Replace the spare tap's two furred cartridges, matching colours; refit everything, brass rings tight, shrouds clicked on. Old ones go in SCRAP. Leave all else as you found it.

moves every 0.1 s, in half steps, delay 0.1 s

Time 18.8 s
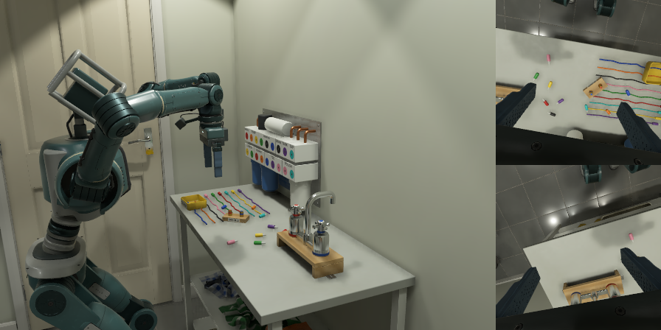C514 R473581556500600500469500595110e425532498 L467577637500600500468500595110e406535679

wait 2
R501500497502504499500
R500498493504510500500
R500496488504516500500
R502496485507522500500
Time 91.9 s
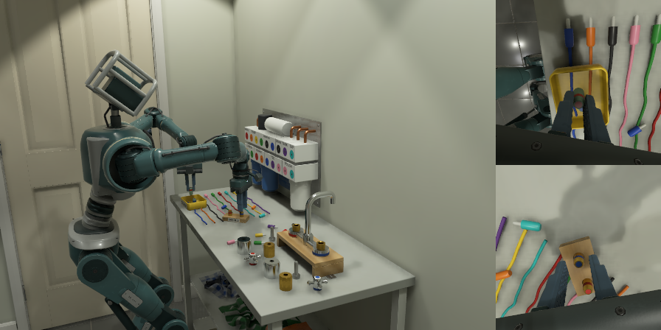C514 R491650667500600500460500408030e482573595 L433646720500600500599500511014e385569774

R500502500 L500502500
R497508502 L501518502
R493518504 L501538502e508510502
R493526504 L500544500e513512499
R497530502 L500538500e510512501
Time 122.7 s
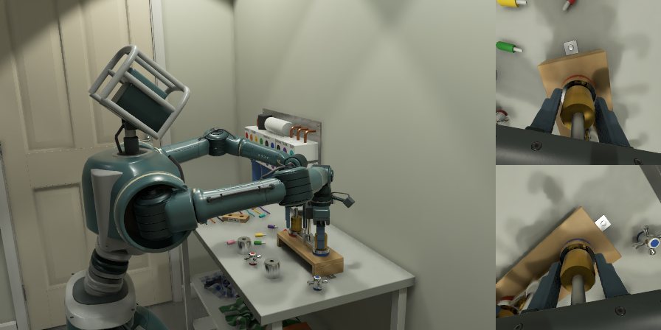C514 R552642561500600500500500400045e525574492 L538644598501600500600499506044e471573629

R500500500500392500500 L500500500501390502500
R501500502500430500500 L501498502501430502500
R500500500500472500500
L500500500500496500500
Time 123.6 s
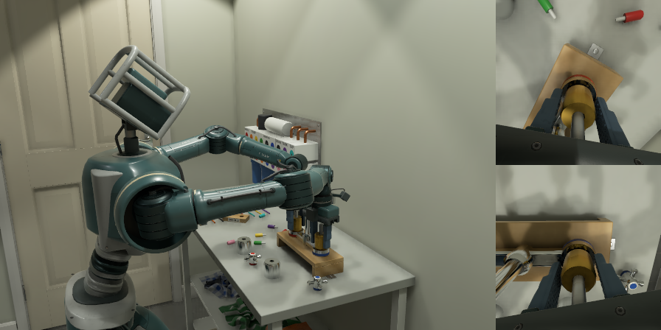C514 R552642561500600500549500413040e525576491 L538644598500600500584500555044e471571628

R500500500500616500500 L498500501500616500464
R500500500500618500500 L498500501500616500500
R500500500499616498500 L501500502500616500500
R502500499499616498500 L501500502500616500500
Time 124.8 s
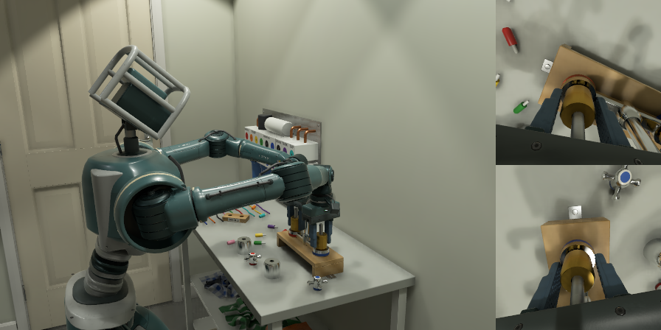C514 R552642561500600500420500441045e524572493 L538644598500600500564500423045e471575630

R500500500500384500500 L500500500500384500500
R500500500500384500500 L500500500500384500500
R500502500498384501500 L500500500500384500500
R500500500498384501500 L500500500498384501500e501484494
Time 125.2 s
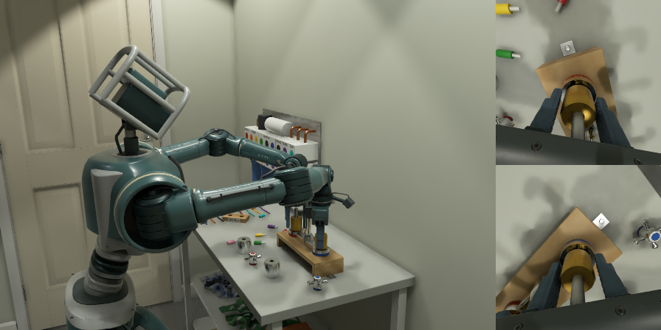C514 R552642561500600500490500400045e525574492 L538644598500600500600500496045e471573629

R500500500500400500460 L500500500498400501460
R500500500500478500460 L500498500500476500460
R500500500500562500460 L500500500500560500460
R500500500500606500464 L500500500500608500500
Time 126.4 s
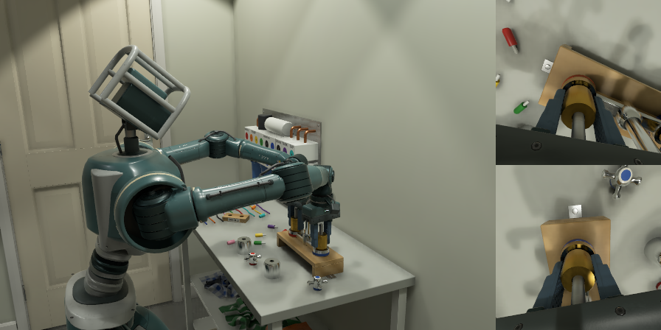C514 R552642561499600501409499459036e524572493 L538644598500600500546500411037e471576630

R499498498499438498500 L499500498500438500500e499490498
R500498500499394498500 L500500500500394500500
R502500499498384501500 L502500499500384500500
R500500500498384501500 L500500500500384500500
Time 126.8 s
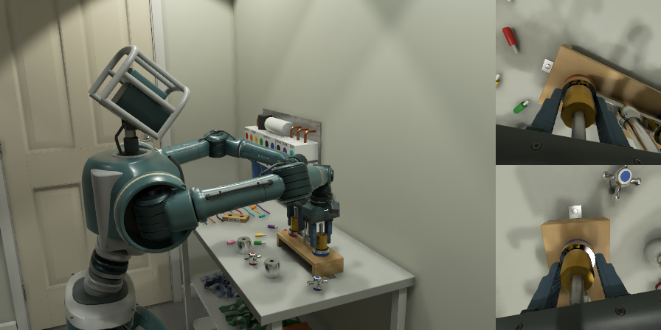C514 R552642561500600500419500441045e524572493 L538644598500600500564500423044e471575630

R500500500500384500500 L500500500500384500500
R500500500500384500500 L500500500500384500500
R500502500500384500500 L500500500498384501500
R500500500500384500500 L500500500498384501500
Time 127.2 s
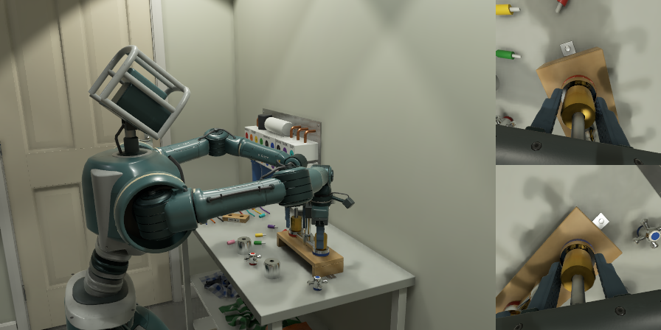C514 R552642561500600500490500401045e525575492 L538644598500600500600500496044e471573629

R500500500498392501500 L500500500501392502500
R500500500498430501500 L500500500501430502500e502484492
R500502500500472500500 L500500500500472500500
R500500500
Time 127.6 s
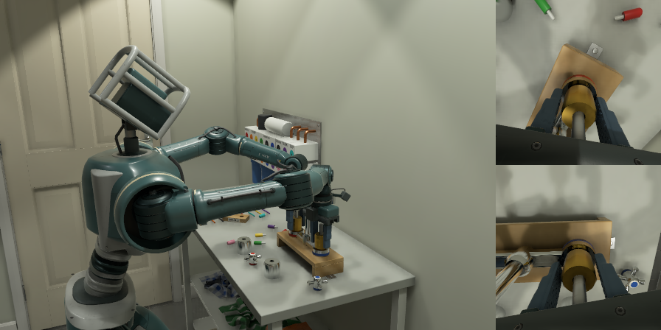C514 R552642561500600500557500418045e525576492 L538644598500600500579500562044e471571628

hold
hold
hold
R500500500500548500460e499490506 L500500500500546500460
R500500500500594500460 L500500500500594500460
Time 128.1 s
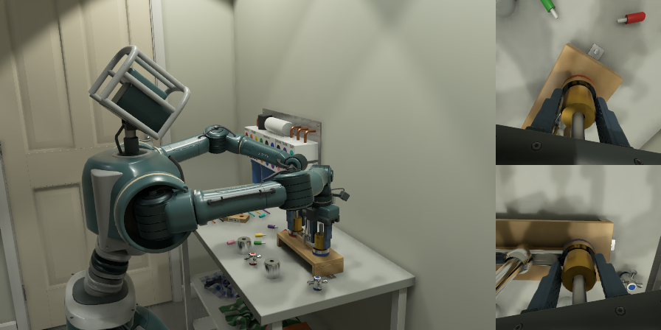C514 R552642561500600500559500419045e525576491 L538644598500600500577500564044e471571628

R500500500500614500460 L500500500500614500462
R500500500502614499500 L500500500500616500500
R500500500499616498500 L500500500499616498500
R500500500499616498500 L500500500499616498500
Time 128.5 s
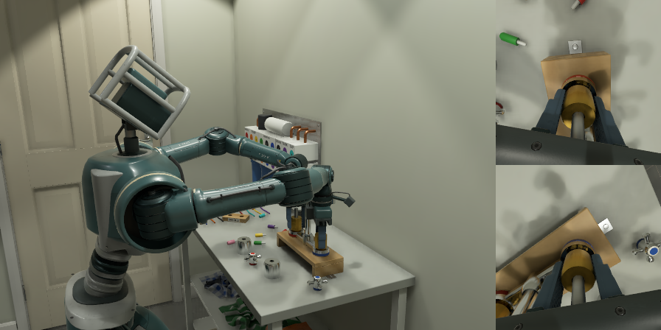C514 R552642561500600500489500401037e525574492 L538644598500600500600500495036e471573629

R500500500499616498500 L500500500500616500500
R499500498499616498500 L500500500499616498500
R499498498499616498500 L500500500499616498500
R499498498499602498510e496482505 L500500500499602498510
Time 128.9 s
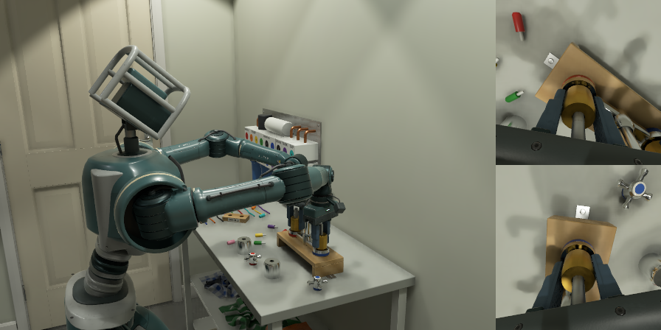C514 R552642561499600500419500441037e524573493 L538644598500600500564500423036e471575630

R499498498499524498508 L500498500499524498508
R499498498499438498500 L499500498498438501500
R500500500500394500500 L501500497498394501500
R500502500498384501500 L502500499500384500500
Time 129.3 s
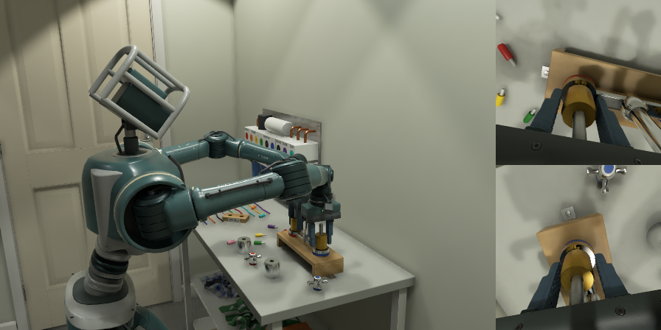C514 R552642561500600500409500459045e524571493 L538643598500600500547500412044e471576630

R500500500498384501500 L500500500500384500500e500482496
R500500500500384500500 L500500500501384502500
R502500499501384502500 L500498500501384502500
R500500500501384502500 L500500500500384500500
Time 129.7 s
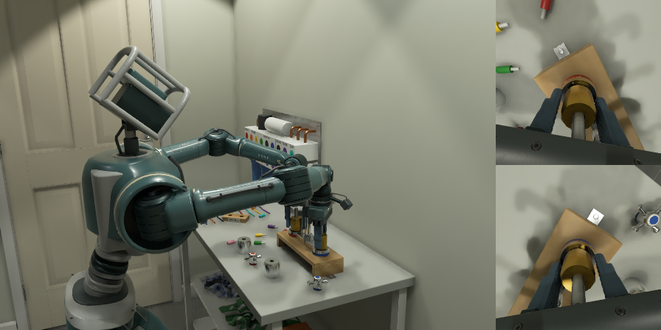C514 R552642561500600500460500409045e525574492 L538644598500600500594500465044e471573629

R500500500500384500500 L500500500500382500500
R500500500500400500460 L500500500500400500460
R500500500500476500460 L500500500500478500460
R500500500500560500460e498490501 L500500500500562500460
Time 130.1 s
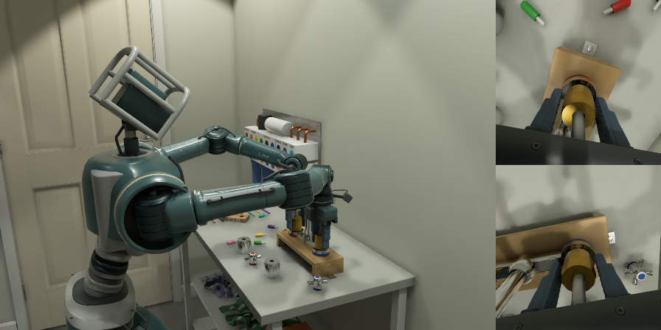C514 R552642561500600500547500412041e525576491 L538644598500600500585500552043e471571628

R500500500499606498500 L500500500500606500464
R500500500499616498500 L500500500500616500500
R500500500499616498500 L500500500500616500500
R500500500500618500500 L500500500500616500500
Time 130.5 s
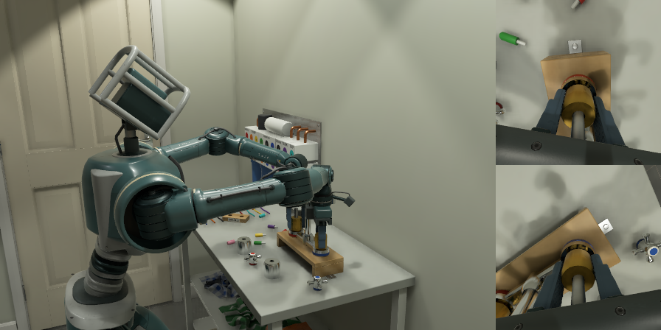C514 R552642561500600500490500401036e525574492 L538644598500600500600500495036e471573629

R500500500500616500500 L500500500500616500500
R499500498499616498500 L500500500500616500500
R499500498499616498500e497486502 L500500500499616498500
R499500498501602497510 L500500500499602498510
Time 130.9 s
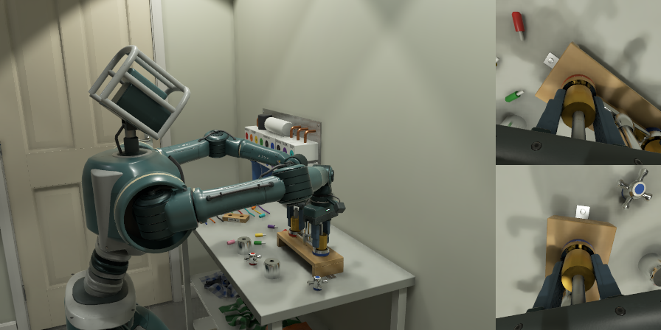C514 R552642561500600500419500441036e524573493 L538644598500600500564500423036e471575630

R499500498499524498508 L502500499500524500508
R499500498500440500500 L500500500500440500500
R500500500500394500500 L500500500500394500500
R500500500500384500500 L500500500500384500500e497488499
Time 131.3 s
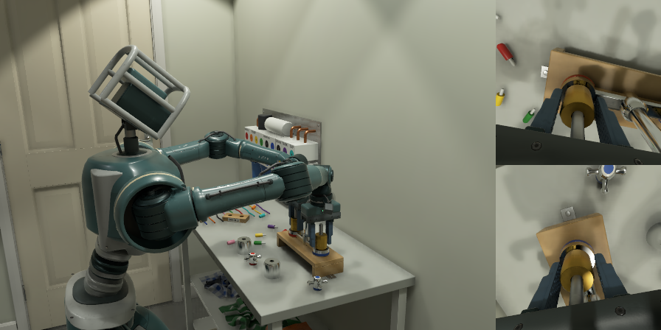C514 R552642561500600500409500459044e524572493 L538644598500600500547500412044e471576630

R500500500500382500500 L500500500500382500500
R502500499498384501500 L500500500500384500500
R500500500498386501500 L500500500500384500500
R499500503500384500500 L500500500500384500500
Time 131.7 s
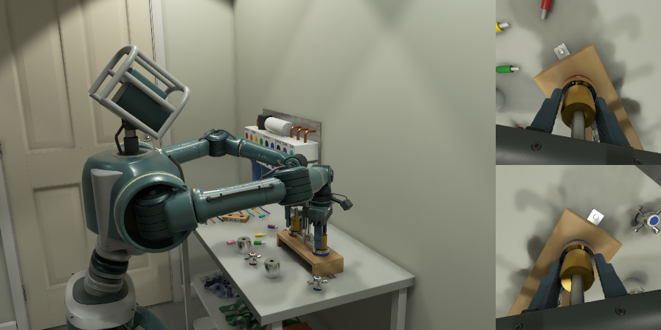C514 R552642560500600500469500405044e525574492 L538644598500600500597500475044e471574630

R500500500501384502500 L500500500498384501500
R500500500498392501500 L500500500498392501500e501486494
R500500500500430500500 L500500500500430500500
R500500500500472500500
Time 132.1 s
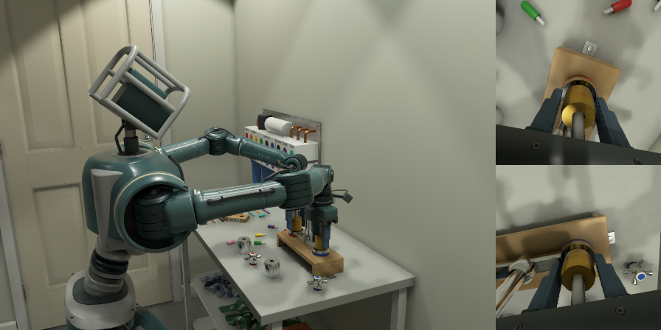C514 R552642561500600500548500412044e525576492 L538644598500600500584500554044e471572629

hold
hold
R498500501500546500460e499490506 L500500500500546500460
R498500501500594500460 L500500500500592500460
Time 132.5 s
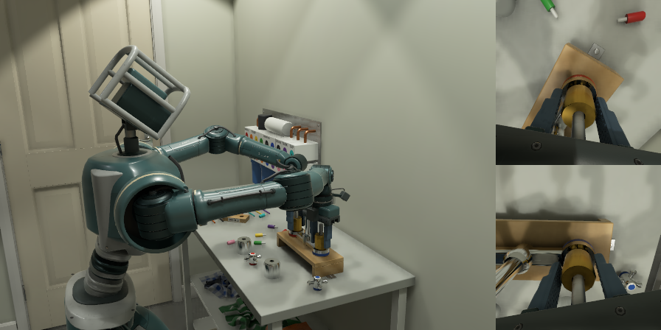C514 R552642561500600500559500419044e525577491 L538644598500600500577500563044e471571629

R500500500502614499460 L500500500500614500461
R500500500502616499490 L500500500500616500500
R500500500499616498490 L500500500500618500500
R500500500499616498490 L500500500500616500500
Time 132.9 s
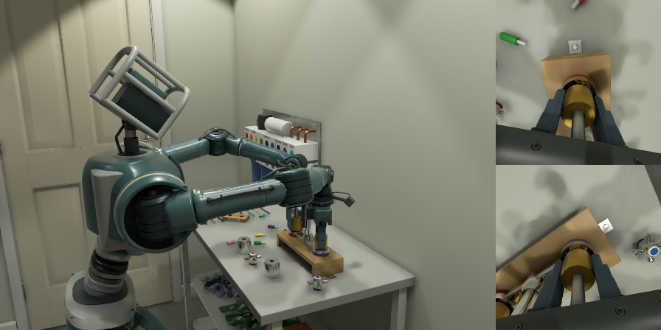C514 R552642561500600501489501401036e525575492 L538644598500600500600500496037e471573629

R500500500499616498500 L500500500500616500500
R499500498500616500500 L500500500499616498500
R499500498500616500500e497484507 L500500500499616498500
R499498498500602500510 L500500500499602498510
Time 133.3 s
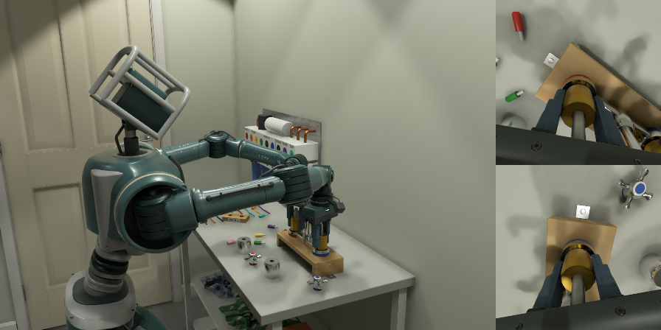C514 R552642561500600500419500441036e524573493 L538644598500600500564500423037e471576630

R499498498500524500508 L500500500499524498507
R500500500500438500500 L502500499500438500500e497492499
R500502500500394500500 L500500500500394500500
R502500499500384500500 L502498499500384500500
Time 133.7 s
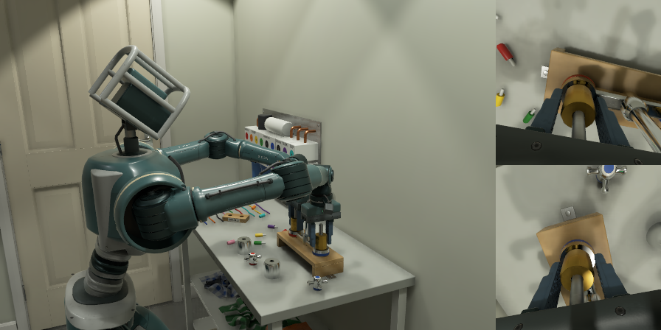C514 R552642561500600500409500459044e524572493 L538644598500600500547500412044e471576630

R500500500498384501500 L500500500500384500500
R500500500498384501500 L500500500500384500500
R500500500500384500500 L500500500500384500500e501484494
R500500500500384500500 L500500500500384500500
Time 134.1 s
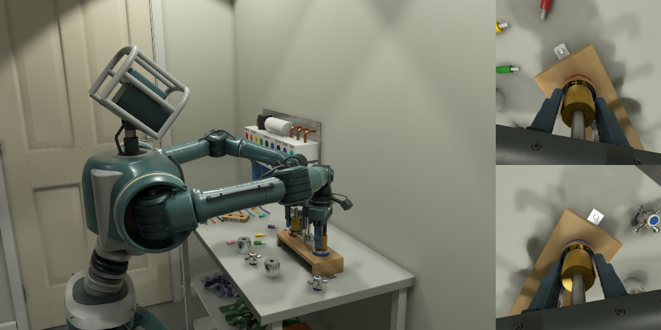C514 R552642561500600500469500405044e525574492 L538644598500600500597500475044e471574630

R500500500500384500500 L499500498500384500500
R500500500498398501460 L500500500498398501460
R500500500500476500460 L500500500498476501460
R500500500500562500460 L500500500500560500461
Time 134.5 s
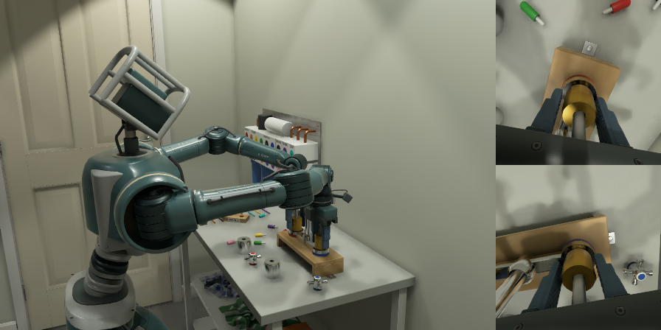C514 R552642561500600500547500412041e525576492 L538644598500600500585500552039e471572629

R500500500502608499500e499488503 L500500500500608500500
R500500500500616500500 L500500500500616500500
R500500500500616500500 L500500500500616500500
R500500500499616498500 L500500500500616500500
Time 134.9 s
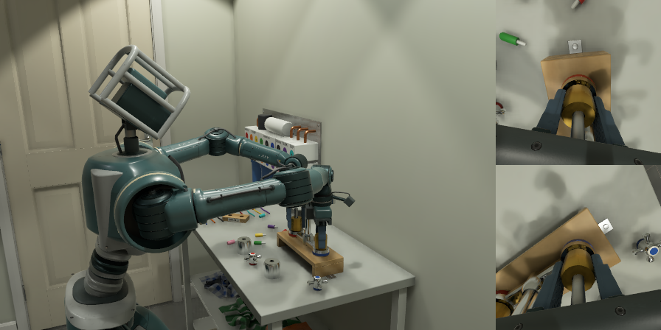C514 R552642561500600500489500401037e525575492 L538644598500600500600500495036e471573629

R500500500499616498500 L500500500499616498500
R500500500499616498500 L500500500499616498500
R499500498499616498500 L500500500499616498500
R499500498499600498510e496484505 L500498500499602498510
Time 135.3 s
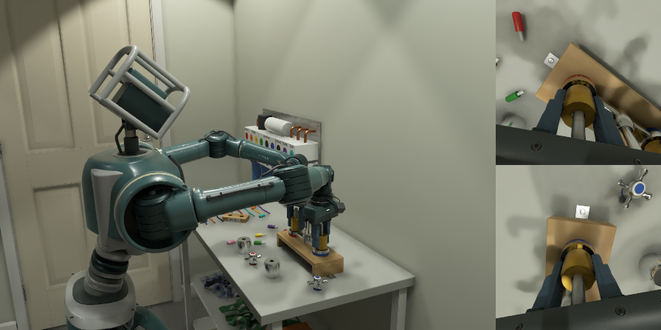C514 R552642561499600500419500441037e524573493 L538644598499600500564500423036e471576630

R499500498499524498508 L502498499499524498509
R500498500499440498500 L502498499499438498500e499488498
R500500500500394500500 L500500500500392500500
R500500500500384500500 L500500500500386500500
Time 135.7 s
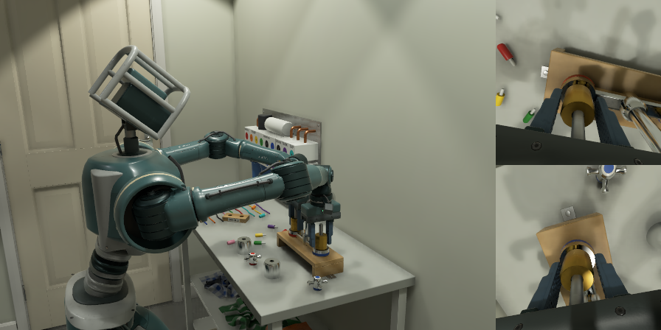C514 R552642561500600500409500459045e524572493 L538643598500600500547500412045e471576630

R500500500500384500500 L500500500500384500500
R500500500498384501500 L500502500500384500500
R500500500498384501500 L500502500500384500500
R500500500498384501500 L500500500498384501500
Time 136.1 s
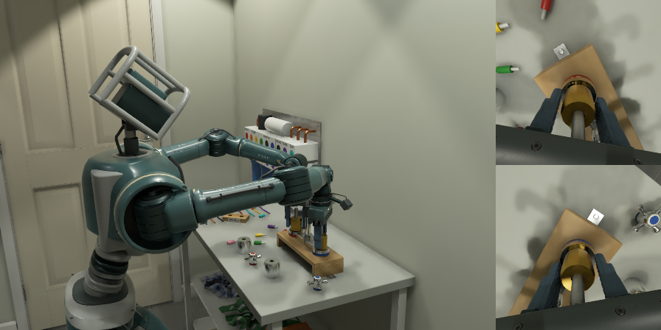C514 R552642561500600500469500405045e525574492 L538644598500600500597500475045e471574629

R500500500501384502500 L500498500498384501500
R500500500501390502500 L500500500501390502500
R502500499500430500500 L500500500501430502500
R500500500500472500500 L500500500500472500500
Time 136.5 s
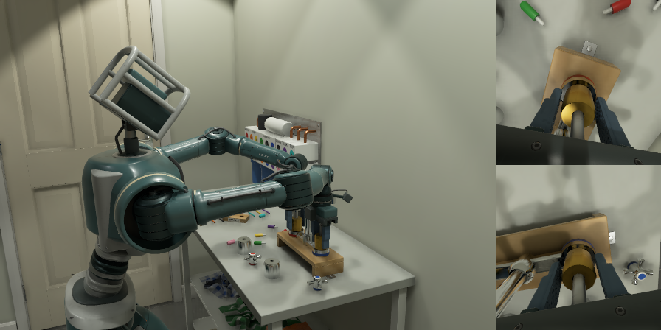C514 R552642561500600500548500412045e525576491 L538644598500600500584500554045e471572629

hold
R500500500500500500500
R500500500500508500460 L500500500500508500460
R500500500500548500460 L500500500500546500460
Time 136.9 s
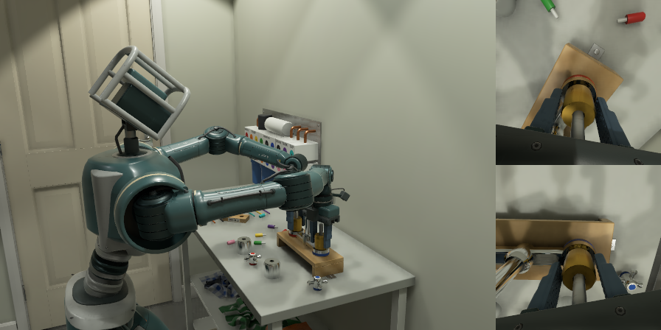C514 R552642561500600500559500419045e525577491 L538644598500600500577500564045e471572629

R500500500500590500462e499488506 L500500500500590500460
R500500500499612498500 L500500500500612500490
R500500500499614498500 L500500500500616500490
R500500500499616498500 L500500500499616498490
